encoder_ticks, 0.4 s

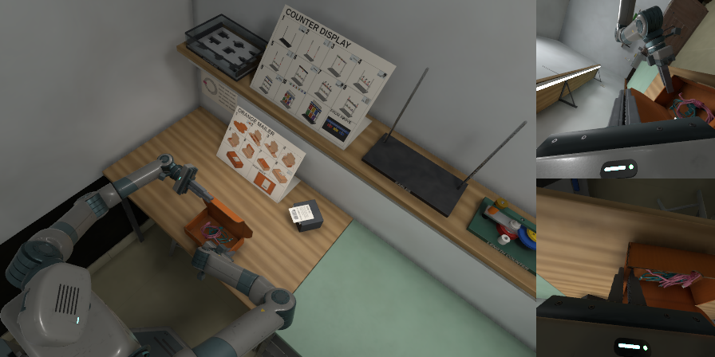R joints 73 16 -108 109 30 -82 105, 605 -6 860, 59 0 -81, -1 100 0, 9. L joints 38 35 -30 70 133 -78 43, 659 170 1040, 1 -100 -1, -62 0 -78, 2. Torso joints 792. Base. Camera 145 -397 2308, 49 30 -82, 64 -76 11
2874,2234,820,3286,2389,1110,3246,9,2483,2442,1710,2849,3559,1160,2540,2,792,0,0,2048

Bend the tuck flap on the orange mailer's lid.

2875,2234,820,3286,2390,1110,3244,6,2435,2382,1812,2811,3465,1090,1892,4,792,0,0,2048
